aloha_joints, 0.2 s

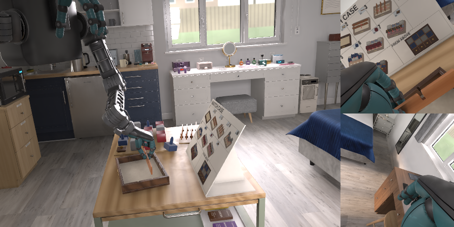R joints 77 67 -49 89 -108 83 -163, 598 -448 607, 0 0 -100, 100 0 0, 96, tips 15 -12 123, 21 106 124, 4 106 125, -13 107 122. L joints 20 1 -62 74 -21 -91 97, 453 9 94, 1 7 -100, -78 -62 -5, 1, tips 15 -38 124, 24 -54 125, 6 -54 126, -10 -43 56. Torso joints 568. Base. Camera 1032 -936 590, -42 87 -28, 91 41 -7
[0.356, 0.025, -1.075, 1.299, -0.361, -1.593, 1.691, 0.01, 0.015, -0.038, 0.124, 0.024, -0.054, 0.125, 0.006, -0.054, 0.126, -0.010, -0.043, 0.056, 1.338, 1.163, -0.855, 1.560, -1.879, 1.454, -2.846, 1.00, 0.015, -0.012, 0.123, 0.021, 0.106, 0.124, 0.004, 0.106, 0.125, -0.013, 0.107, 0.122, 0.568, 0.000, 0.000, 0.000]

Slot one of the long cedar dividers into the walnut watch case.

[0.338, 0.015, -1.093, 1.266, -0.410, -1.587, 1.752, 0.00, 0.016, -0.050, 0.121, 0.023, -0.049, 0.123, 0.006, -0.048, 0.122, -0.010, -0.042, 0.056, 1.339, 1.161, -0.855, 1.559, -1.880, 1.454, -2.846, 1.00, 0.015, -0.012, 0.123, 0.021, 0.106, 0.124, 0.004, 0.106, 0.125, -0.013, 0.107, 0.122, 0.568, 0.000, 0.000, 0.000]
